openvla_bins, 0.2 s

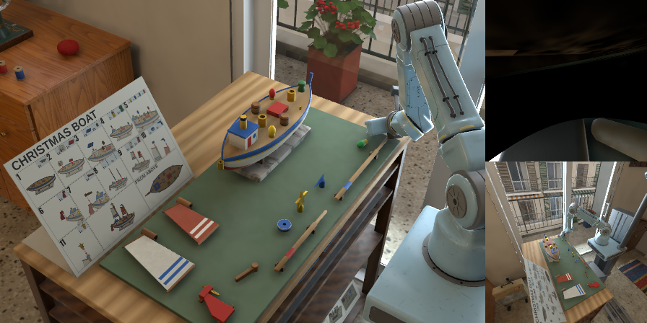R 408 -109 1736, -24 -2 97, -95 19 -23, 18. Base. Camera 1054, 0 -76 -65

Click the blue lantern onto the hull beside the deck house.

127 118 119 124 131 130 31 128 128 128
